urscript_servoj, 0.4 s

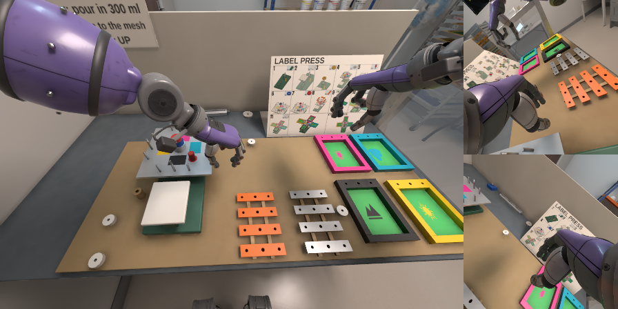R joints 68 65 -12 120 71 -91 20, 479 -302 228, -1 0 -100, 97 25 -1, 39, tips 15 20 124, 24 74 125, 6 73 125, -10 40 66. L joints 152 30 -134 117 120 -20 -19, 431 3 131, 0 0 -100, -18 98 0, 32, tips 15 -23 125, 23 -70 125, 6 -70 125, -10 -40 66. Torso joints 388. Base. Head -3 50. Camera 177 -4 463, 65 -3 -76, -4 -100 0
servoj([1.1940, 1.1277, -0.2042, 2.0915, 1.2462, -1.5905, 0.3559]) # right
rq_move(151) # right
set_thumb([0.015, 0.020, 0.124]) # right
set_index([0.024, 0.074, 0.125]) # right
set_middle([0.006, 0.073, 0.125]) # right
set_ring([-0.010, 0.040, 0.066]) # right
servoj([2.6452, 0.5194, -2.3348, 2.0448, 2.0907, -0.3435, -0.3376]) # left
rq_move(171) # left
set_thumb([0.015, -0.023, 0.125]) # left
set_index([0.023, -0.070, 0.125]) # left
set_middle([0.006, -0.070, 0.125]) # left
set_ring([-0.010, -0.040, 0.066]) # left
set_torso([0.388])
set_base([0.000, 0.000, 0.0000])
set_head([-0.0436, 0.8679])

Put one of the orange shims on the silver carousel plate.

servoj([1.1944, 1.1280, -0.2034, 2.0915, 1.2467, -1.5905, 0.3559]) # right
set_thumb([0.015, 0.019, 0.124]) # right
set_index([0.024, 0.073, 0.125]) # right
set_middle([0.006, 0.074, 0.125]) # right
set_ring([-0.010, 0.040, 0.067]) # right
servoj([2.7926, 0.3474, -2.5210, 2.1116, 1.8835, -0.1022, 0.0914]) # left
rq_move(170) # left
set_thumb([0.015, -0.023, 0.124]) # left
